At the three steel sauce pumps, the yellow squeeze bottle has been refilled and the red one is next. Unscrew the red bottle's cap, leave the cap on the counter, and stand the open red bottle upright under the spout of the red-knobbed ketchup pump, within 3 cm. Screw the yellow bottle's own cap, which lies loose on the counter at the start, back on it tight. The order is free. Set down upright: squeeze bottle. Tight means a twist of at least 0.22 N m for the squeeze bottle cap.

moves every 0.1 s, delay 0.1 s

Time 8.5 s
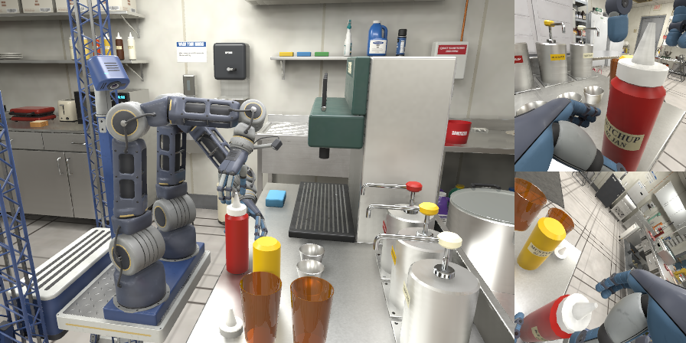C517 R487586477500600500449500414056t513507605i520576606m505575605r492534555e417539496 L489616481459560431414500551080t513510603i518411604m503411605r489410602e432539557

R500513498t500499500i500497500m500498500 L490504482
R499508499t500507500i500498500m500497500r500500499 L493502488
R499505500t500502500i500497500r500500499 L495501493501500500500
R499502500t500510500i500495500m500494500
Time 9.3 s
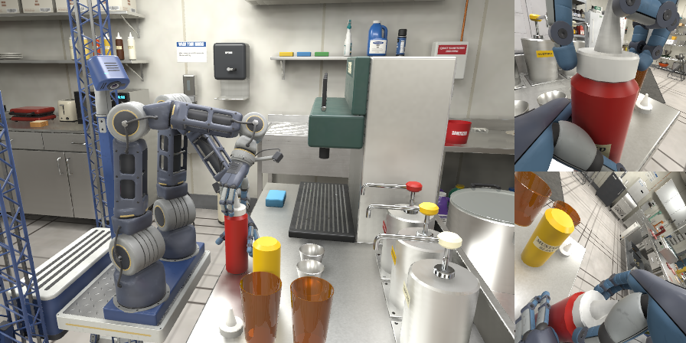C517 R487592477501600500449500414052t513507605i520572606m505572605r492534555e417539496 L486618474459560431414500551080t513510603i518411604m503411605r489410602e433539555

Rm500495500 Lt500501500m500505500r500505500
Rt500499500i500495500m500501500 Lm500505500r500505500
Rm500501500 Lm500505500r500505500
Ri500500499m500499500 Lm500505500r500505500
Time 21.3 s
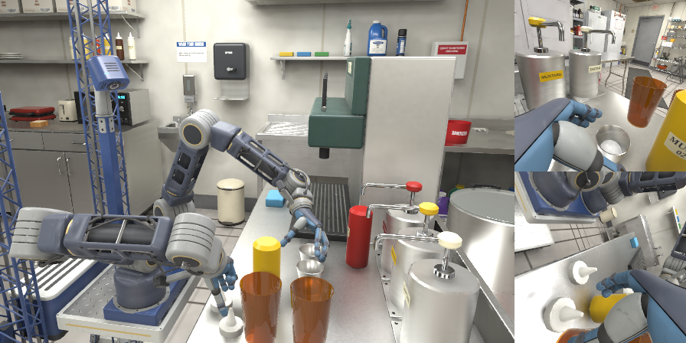C517 R485617418529596500501500600068t513498605i520580605m505579605r492534556e397581416 L527611457454559433418500557080t513511603i518415605m503410605r489410602e459550527

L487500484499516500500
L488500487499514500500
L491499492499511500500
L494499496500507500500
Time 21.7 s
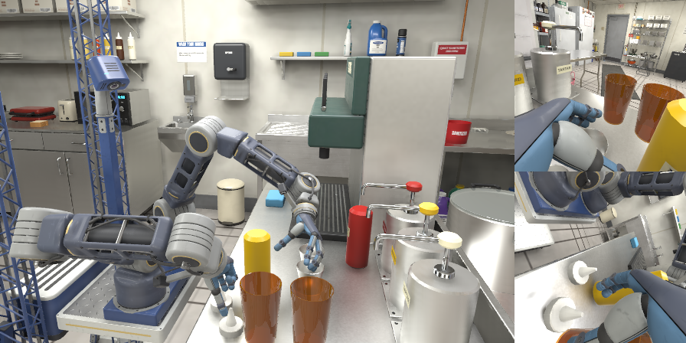C517 R485617418529596500501500600068t513498605i520580605m505579605r492534556e397581416 L521612450438558447435500576080t513511603i518415605m503410605r489410602e465555521

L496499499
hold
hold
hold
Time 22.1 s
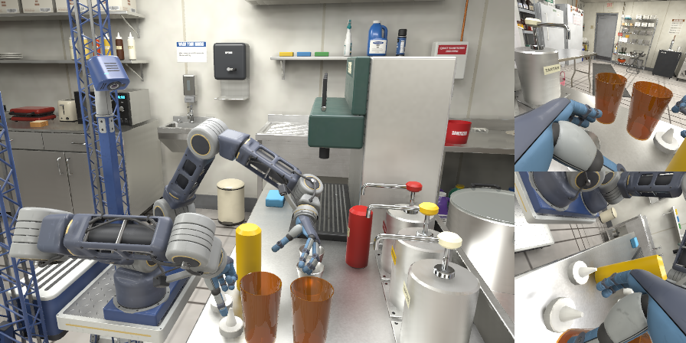C517 R485617418529596500501500600068t513498605i520580605m505579605r492534556e397581416 L520612449436558449438500578080t513511603i518415605m503410605r489410602e465555521

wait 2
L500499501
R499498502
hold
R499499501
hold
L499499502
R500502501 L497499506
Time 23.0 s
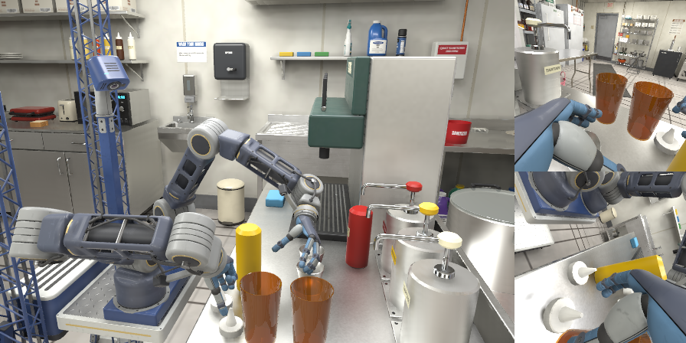C517 R485617418529596500501500600068t513498605i520580605m505579605r492534556e397581416 L520612449436558449438500578080t513511603i518415605m503410605r489410602e465555521

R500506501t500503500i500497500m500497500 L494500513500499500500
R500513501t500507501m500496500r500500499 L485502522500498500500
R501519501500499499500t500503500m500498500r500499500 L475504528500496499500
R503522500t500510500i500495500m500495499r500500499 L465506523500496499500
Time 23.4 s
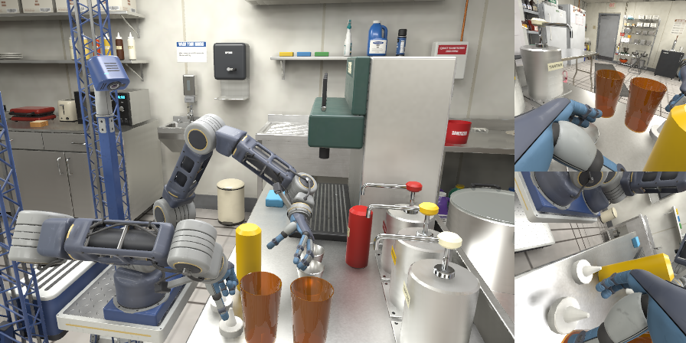C517 R485623418529596500501500600061t513503605i520577605m505576605r492534555e397583415 L514613457438558447435500576080t513511603i518415605m503410605r489410602e460550527

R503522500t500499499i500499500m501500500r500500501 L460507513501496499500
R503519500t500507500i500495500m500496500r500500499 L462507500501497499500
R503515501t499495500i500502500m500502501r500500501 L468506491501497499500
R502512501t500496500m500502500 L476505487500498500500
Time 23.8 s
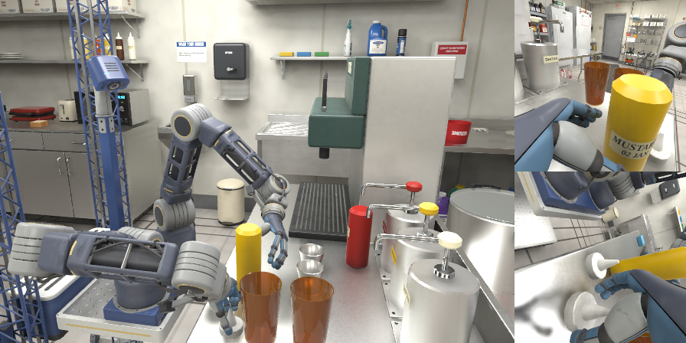C517 R487631418530595500500500600054t513507605i520573605m505574605r492534555e398588412 L499616458442560444431500572080t513511603i518415605m503410605r489410602e449545534

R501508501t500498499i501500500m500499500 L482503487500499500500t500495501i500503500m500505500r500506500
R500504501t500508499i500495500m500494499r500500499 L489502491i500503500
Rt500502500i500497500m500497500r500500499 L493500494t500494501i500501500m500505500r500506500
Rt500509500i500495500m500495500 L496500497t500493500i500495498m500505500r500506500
